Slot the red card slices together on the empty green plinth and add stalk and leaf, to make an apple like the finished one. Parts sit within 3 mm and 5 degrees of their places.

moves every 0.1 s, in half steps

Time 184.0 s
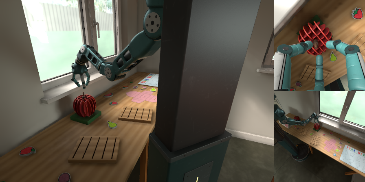C523 R414591487503599516600498498037t500473652i523513652m476514653e476553434

R495486540551448488500
R489484542558442486500
R483484541562436486500
R478484536566434483500
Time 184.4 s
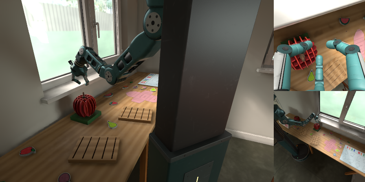C523 R411587497496584554592482534038t500473652i524514653m476514653e477557430

R474484529565434481500
R468486520565436481500
R463488509565436479500
R461490493566436476500
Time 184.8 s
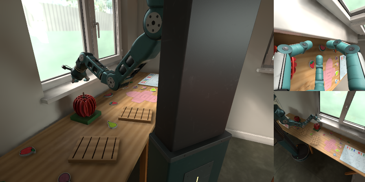C523 R404584502474554580566449556038t500473652i524514653m476514653e480562424

R459490481566436476500
R458492471566438474500
R457490465566438474500
R459492456565438473500
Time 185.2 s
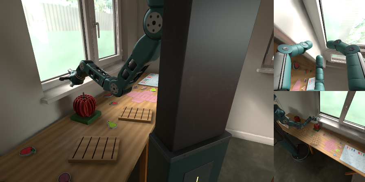C523 R395581496443522579530416545038t500473652i524514653m476514653e484568419

R463494445567440472500
R468496433567440470500
R473496426567440468500
R478496423567442468500
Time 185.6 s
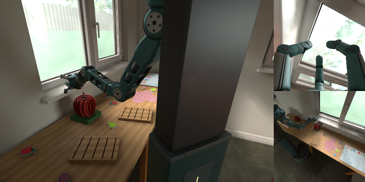C523 R387579482416504554499400505038t500473652i524514653m476514653e488572414

R482496422568444468500
R490498420568444466500
R498498420568444464500
R508500426567446462500
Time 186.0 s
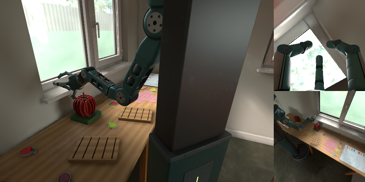C523 R385579465402508518484413454038t500473652i524514653m476514653e491575410

R516502428567448462500
R524502435567448460500
R530502442569448459500
R536502453569450459500
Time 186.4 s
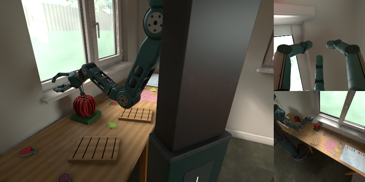C523 R390580450406534492489450414038t500473652i524514653m476514653e494576407

R542506459568452458500
R549506470568452456500
R555508481568452456500
R560508494570454455500
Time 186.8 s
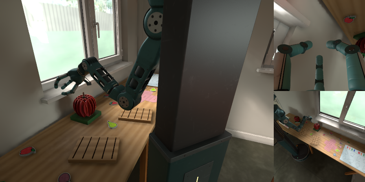C523 R400582444426566487514497401038t500473652i524514653m476514653e495577405

R563510504567458454500
R560510511564462456500
R557510514558466460500
R547508516548472466500
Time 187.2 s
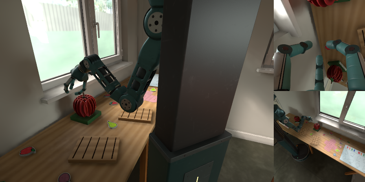C523 R413584446451587506545532417038t500473652i524514653m476514653e497578402

R538506514538478471500
R527506512528484479500
R518504508519490485500
R510502506
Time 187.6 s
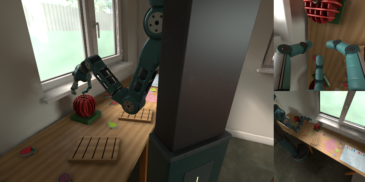C523 R420586449463591521560540431038t500473652i524514653m476514653e499579401

R502502501501498498500
hold
R500500500
hold
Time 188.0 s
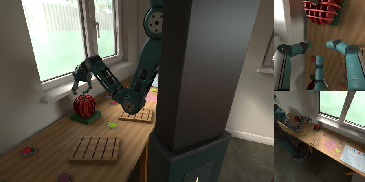C523 R420586449464591521561540432038t500473652i524514653m476514653e499579401

B496500495
B489500487
B481500476
B473501466
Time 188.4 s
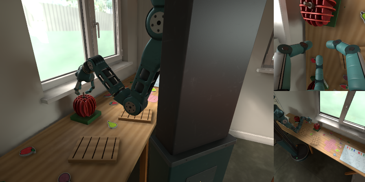C523 R426586450465591523558540429038t500473652i524514653m476514653e502579398

R505496497 B465501457
B458502449
B453503442
B447503434
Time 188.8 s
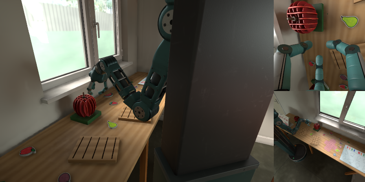C523 R446586449469591528546540421038t500473652i524514653m476514653e512579387

B442504431
R500500498 B438504425
B435505420
B432505418
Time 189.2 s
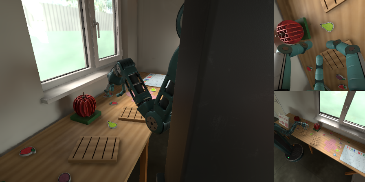C523 R474586441476591534528540413038t500473652i524514653m476514653e524579366

B431506416
B431506417
R498500500 B431506417
B433505421
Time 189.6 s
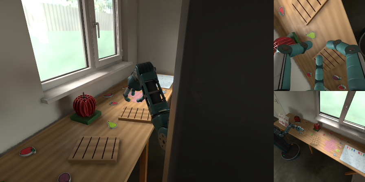C523 R502586425485591539506540409038t500473652i524514653m476514653e532579341

B435505423
B439505427
B443504431
B449504438
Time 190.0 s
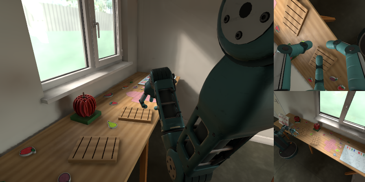C523 R522586406493591542486540410038t500473652i524514653m476514653e534579317

R499502502 B454503445
B461503453
R499502502 B467502463
B475502471
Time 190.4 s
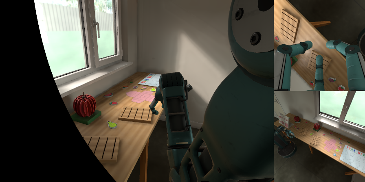C523 R532586392499591542474540412038t500473652i524514653m476514653e532579301

B483501481
R501502504 B491501490
R499502504
hold
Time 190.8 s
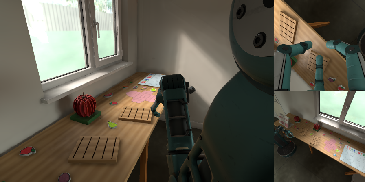C523 R532586389500591542472540413038t500473652i524514653m476514653e530579296

hold
hold
hold
hold
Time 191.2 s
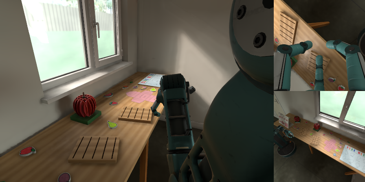C523 R533586389500591542472540413038t500473652i524514653m476514653e530579296

hold
hold
hold
hold
B500500500
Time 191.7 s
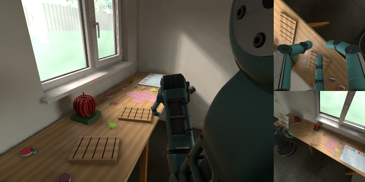C523 R533586389500591542472540413038t500473652i524514653m476514653e530579296

B502500501
B505500502
B509500502
B513500501
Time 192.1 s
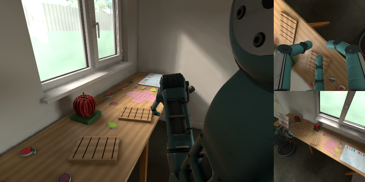C523 R533586390500591542473540413038t500473652i524514653m476514653e531579298

B517500502
B521500502
B525500503
B528500503
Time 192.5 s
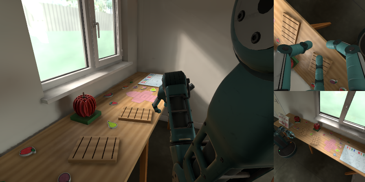C523 R535586398499591542474540412038t500473652i524514653m476514653e535579305

B531500503
B535500504
B539500506
B542499507
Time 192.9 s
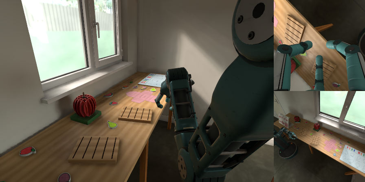C523 R539586410498591542477540412038t500473652i524514653m476514653e542579317

B545499508
B548500511
B552500514
B555500514
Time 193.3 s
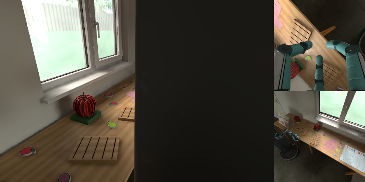C523 R545586427497591542480540411038t500473652i524514653m476514653e551579334

B557500514
B560500517
B562500518
B565500519
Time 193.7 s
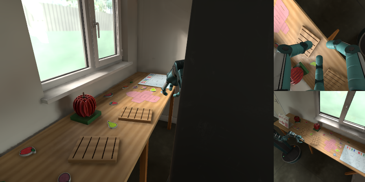C523 R552586448495591542483540410038t500473652i524514653m476514653e561579356

B566501520
B569501521
R498500500 B571501521
B573501520
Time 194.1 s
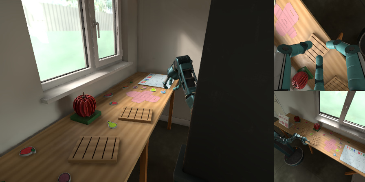C523 R557586473493591541489540409038t500473652i524514653m476514653e572579382

B574501521
B575501521
B576501521
B577501522
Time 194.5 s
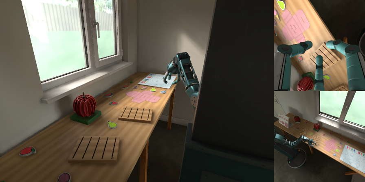C523 R561586501490591541494540409038t500473652i524514653m476514653e581579411

B579501523
B579502523
B580502523
B580502522
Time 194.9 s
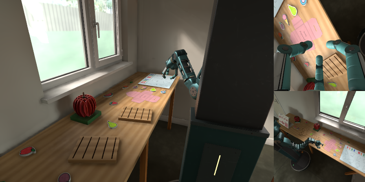C523 R563586531487591540500540408038t500473652i524514653m476514653e589579442

B580501521
B579502521
B579502522
R500500500 B578502522
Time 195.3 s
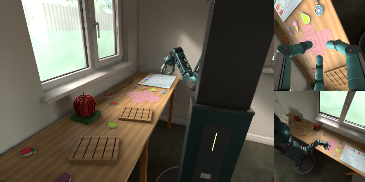C523 R564586560485591539506540409038t500473652i524514653m476514653e596579473

B578501520
B577501520
B576502521
B575502522
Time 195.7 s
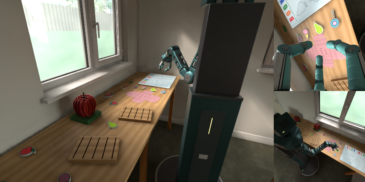C523 R563586589482591538512540409038t500473652i524514653m476514653e600579504

B574502520
B572501518
R500500500 B570501518
B568501518
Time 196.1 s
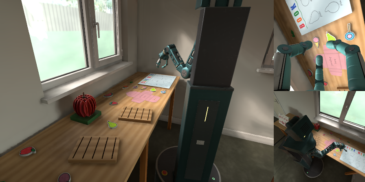C523 R560586617480591537517540410038t500473652i524514653m476514653e602579534

B566501519
B563501518
B560501517
B558501516
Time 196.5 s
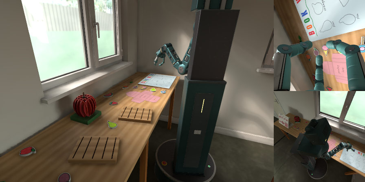C523 R557586640478591536522540411038t500473652i524514653m476514653e603579560

B556501515
B553501515
B550501514
B547501512
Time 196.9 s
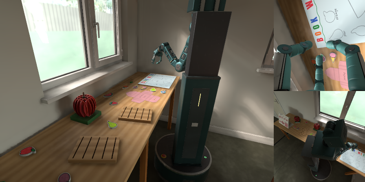C523 R552586660477591535526540412038t500473652i524514653m476514653e602579581

B544501511
B540501510
B537501509
B533501508
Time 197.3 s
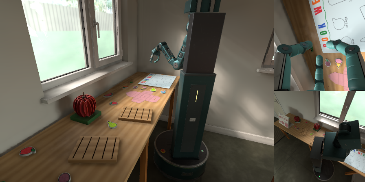C523 R548586675476591534528540413038t500473652i524514653m476514653e601579598

B530501507
B526500506
B523500504
B519500505
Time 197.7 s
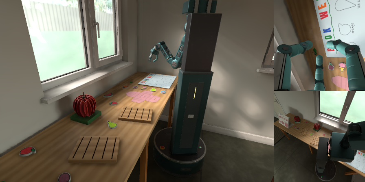C523 R546586685475591534530540413038t500473652i524514653m476514653e600579609

B515500505
B511500504
B507500503
hold
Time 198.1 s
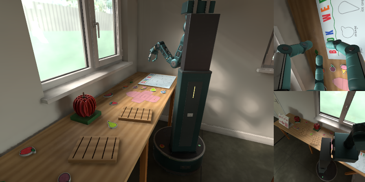C523 R545586689475591533531540414038t500473652i524514653m476514653e599579614

hold
hold
R500502498 B500500500
R500510500e500510500
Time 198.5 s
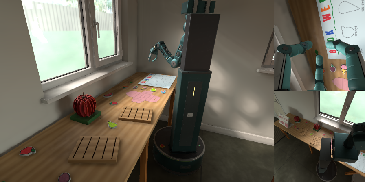C523 R545586689475591533531540414038t500473652i524514653m476514653e599579614

R500524502e500524500
R500538502e500538500
R500548500e501544498
R500554500e503546495
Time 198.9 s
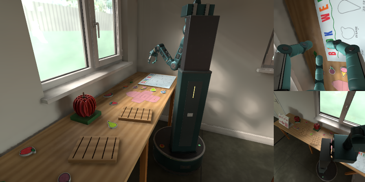C523 R545593689475591533531540414038t500473652i524514653m476514653e600586614

R500550500e503544497
R500544500e502542500
R500538500e498542500
R500542500e500542500
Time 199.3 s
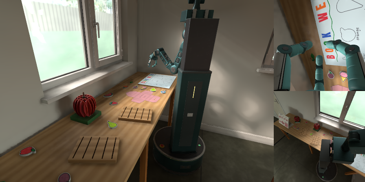C523 R545603689475591533531540414038t500473652i524514653m476514653e600595613

R500540500e498542500
R500542500e500542500
R500538500e499542502
R500542500e500544500
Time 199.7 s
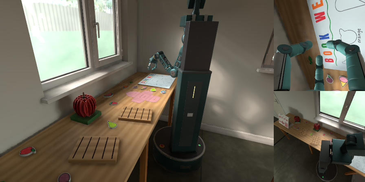C523 R545612689475591533531540414038t500473652i524514653m476514653e600604613

R500542500e500544500
R500542500e500544500
R500532500e495542505
R500516500e495526505
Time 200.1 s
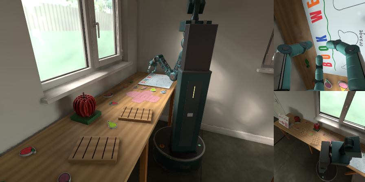C523 R545620689475591533531540414038t500473652i524514653m476514653e600613614

hold
hold
hold
hold
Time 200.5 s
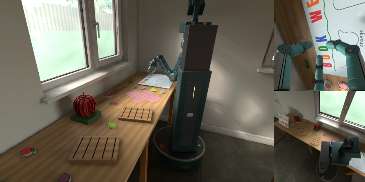C523 R545620689475591533531540414038t500473652i524514653m476514653e599614614

hold
R482504494503496503500
R461506484504492507500
R435508476504490509500
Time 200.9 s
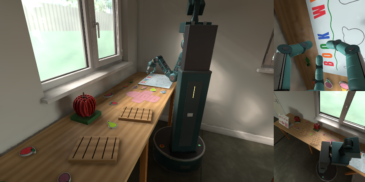C523 R540621687471589534532543416038t500473652i524514653m476514653e599615613

R417510470504486509500
R402516467501484504500
R398524468493484497500
R396528469488484491500
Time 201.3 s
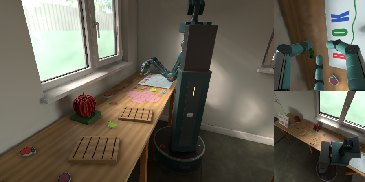C523 R520625680467590529541541419038t500473652i524514653m476514653e593613613

R397532471482484484500
R397536472478486476500
R399538472475488471500
R407536472476488467500
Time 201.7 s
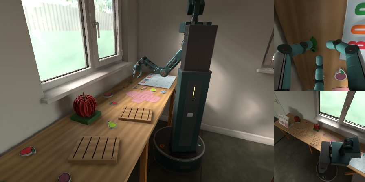C523 R499633674482598511555519419038t500473652i524514653m476514653e575603619

R418534472478490468500
R439528477484492475500
R457520483488494482500
R480512492493498489500
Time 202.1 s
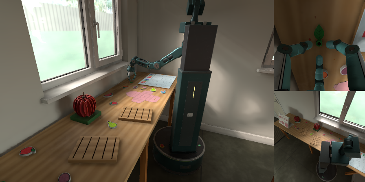C523 R487638669500600500561500421038t500473652i524514653m476514653e558587624

hold
hold
R500500500
hold
R500502500
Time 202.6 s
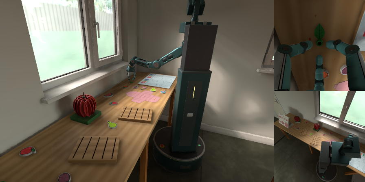C523 R487638669500600500561500420038t500473652i524514653m476514653e556584625

R500516500
R502534500500498500500
R502542500
R502540500
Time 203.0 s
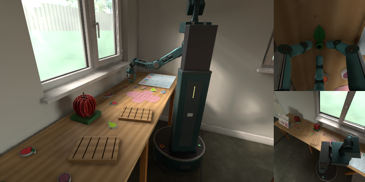C523 R487644669501600500561499421038t500473652i524514653m476514653e556585625

R500524500
hold
R500502500
Rt500502500i498499500m502499500
Rt500504500i496497500m504497500
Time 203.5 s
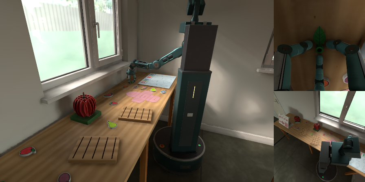C523 R487647669500600500561500421038t500473652i524514652m476514652e556585625

Rt500504500
Rt500504500i496497500m504497500
Rt500504500i496497500m504497500
Rt500504500i496497500m504497500
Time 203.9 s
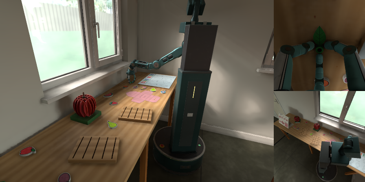C523 R487647669500600500561500421027t500478652i519511653m481511653e556585625

Rt500504500i496497500m504497500
Rt500504500i496497500m504497500
Rt500504500i496497500m504497500
Rt500504500i496497500m504497500
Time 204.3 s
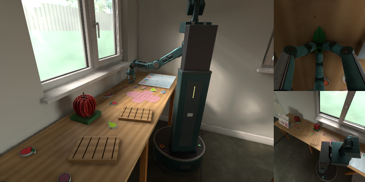C523 R487647669500600500561500421017t500483652i515508653m485509653e556585625

Rt500501500i499499500m501500500
Rt500504498i494497497m506497497
Rt500508496i489494494m511494494
Rt500511494i486492491m514492491
Rt500510495i487492492m513492492
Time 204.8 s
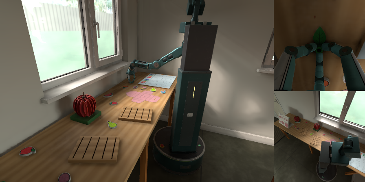C523 R487647669500600500561500421014t500484652i513507652m487508652e556585625

hold
hold
R500482500i488493493
R505462503500500502500
